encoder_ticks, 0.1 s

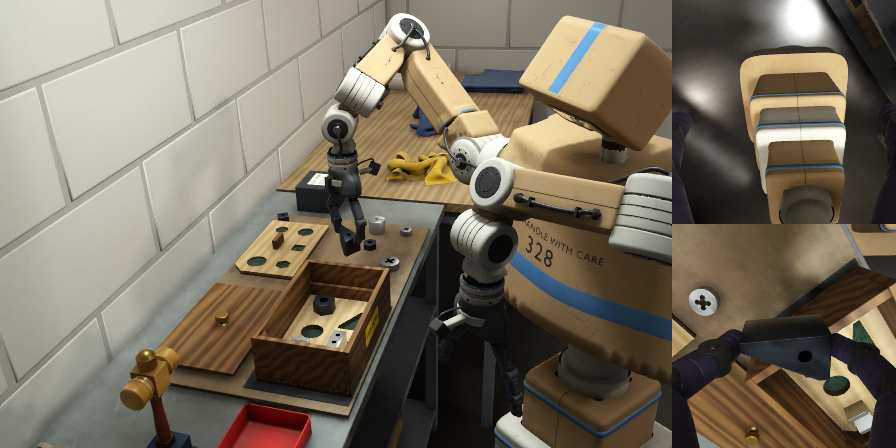R joints 10 130 1 132 -66 34 50, 244 -443 164, 1 1 -100, 5 100 1, 53, tips 0 -34 145, 0 36 146. L joints 124 -3 -99 92 -78 30 -84, 345 35 147, 0 0 -100, 0 -100 0, 126, tips 0 75 146, 0 -74 147. Torso joints 409. Camera 925 590 815, -48 -75 -45, -83 56 -6
2158,3522,2057,3549,1296,2433,2618,53,0,-34,145,0,36,146,3456,2016,923,3100,1160,2392,1093,126,0,75,146,0,-74,147,409

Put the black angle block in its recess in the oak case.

2107,3527,2130,3543,1305,2443,2779,38,0,3,131,0,-17,120,3454,2017,923,3101,1161,2391,1094,126,0,75,146,0,-74,147,409
